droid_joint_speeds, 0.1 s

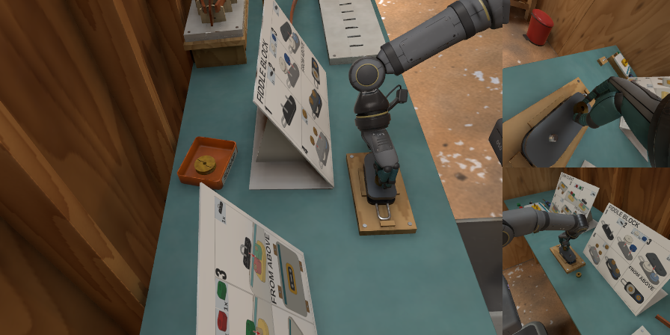R joints 13 36 20 82 26 71 -107, 495 110 64, 0 -1 -100, -19 98 -1, 11, tips 13 23 105, 13 56 105, 6 37 56. Torso joints 463. Base. Camera 677 622 724, 10 -65 -76, -99 -2 -12

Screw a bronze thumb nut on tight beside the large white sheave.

[-0.18, -0.77, -0.16, 1.06, 0.53, -1.53, 1.37, 1.00, 0.000, 0.000, 0.000, 0.000, 0.000, 0.000, 0.000, 0.000, -0.014, 0.000, 0.000, 0.000, 0.00]
